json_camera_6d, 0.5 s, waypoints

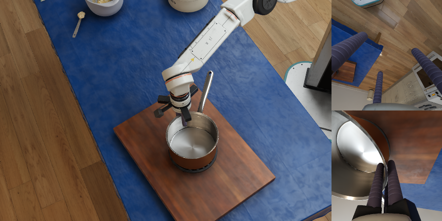R 63 36 1475, 10 57 81, -97 -12 21, 13. L 828 -30 1197, 5 50 86, 94 26 -21, 116. Camera 1431, -5 -49 -87
{"right": {"position": [0.063, 0.036, 1.475], "rotation": [-0.219, 0.812, -0.542, -0.970, -0.122, 0.210], "gripper": 0.013}, "left": {"position": [0.828, -0.030, 1.197], "rotation": [0.330, -0.826, 0.458, 0.943, 0.261, -0.209], "gripper": 0.116}}

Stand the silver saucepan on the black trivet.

{"right": {"position": [0.062, 0.043, 1.484], "rotation": [-0.220, 0.807, -0.549, -0.970, -0.118, 0.214], "gripper": 0.000}, "left": {"position": [0.829, -0.030, 1.197], "rotation": [0.327, -0.831, 0.451, 0.943, 0.258, -0.209], "gripper": 0.116}}
